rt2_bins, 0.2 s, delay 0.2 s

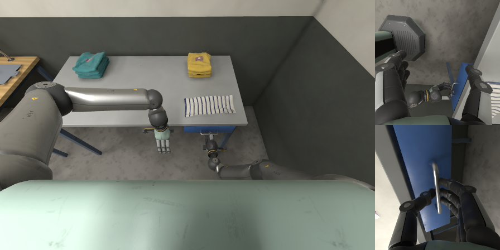R 538 -159 714, 95 -1 -31, -31 0 -95, 3, tips 0 -11 144, 23 10 147, 0 10 147, -23 10 146. L 426 122 885, -1 0 -100, 100 0 -1, 122, tips 0 70 145, 23 -69 147, 0 -69 147, -23 -69 147. Base. Head 0 60. Camera 122 0 1584, 49 0 -87, 0 -100 0

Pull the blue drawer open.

0 124 128 128 128 128 128 255 128 128 128 128 128 128 128 128 128 128 128 128 128 128 128 128 128 128 8 128 128 128 128 128 128 128 128 128 128 128 128 128 128 128 128 128
